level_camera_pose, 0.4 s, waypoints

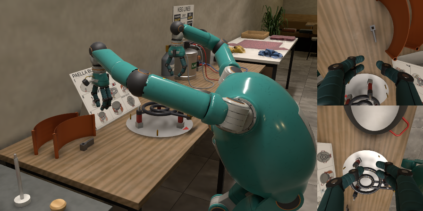R 98 414 1630, 1 100 0, 94 -1 -34, 27, tips 0 -23 145, 12 21 146, -12 21 146. L -239 466 1264, 0 100 1, -70 -1 71, 27, tips 0 23 146, 12 -21 147, -12 -21 147. Base. Camera 650, 0 34 94, 100 -1 0
R525603657501600500594499466027t500500500i500500500m500500500 L440616566500600501430499571027t500500500i500500500m500500500 B500500500

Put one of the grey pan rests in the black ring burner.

L427633559499600501417499555027
